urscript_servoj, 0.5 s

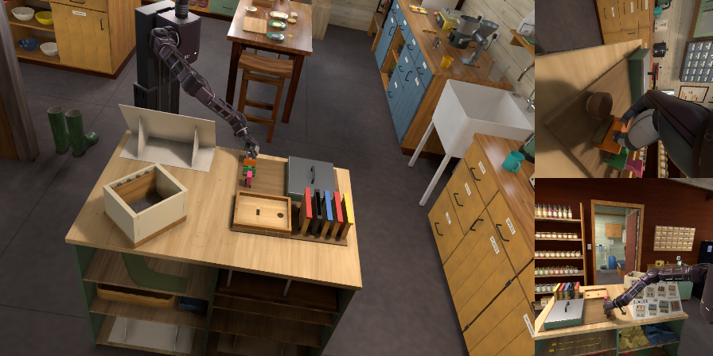R joints 79 21 -123 64 22 -42 52, 671 -171 48, 36 -58 -74, 85 53 0, 5, tips 13 26 104, 13 50 105, 6 37 59, -8 34 53, -18 33 48. Torso joints 765. Base. Camera 1441 -1563 1327, -32 68 -65, 82 55 17
servoj([1.3837, 0.3706, -2.1500, 1.1218, 0.3848, -0.7413, 0.9096])
rq_move(240)
set_thumb([0.013, 0.026, 0.104])
set_index([0.013, 0.050, 0.105])
set_middle([0.006, 0.037, 0.059])
set_ring([-0.008, 0.034, 0.053])
set_little([-0.018, 0.033, 0.048])
set_torso([0.765])
set_base([0.000, 0.000, 0.0000])

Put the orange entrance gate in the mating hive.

servoj([1.4436, 0.4006, -2.1493, 1.2007, 0.4253, -0.7760, 0.8787])
rq_move(255)
set_thumb([0.014, 0.034, 0.102])
set_index([0.014, 0.042, 0.102])
set_middle([0.006, 0.037, 0.054])
set_ring([-0.008, 0.034, 0.049])
set_little([-0.018, 0.033, 0.045])
set_base([0.000, 0.000, 0.0001])
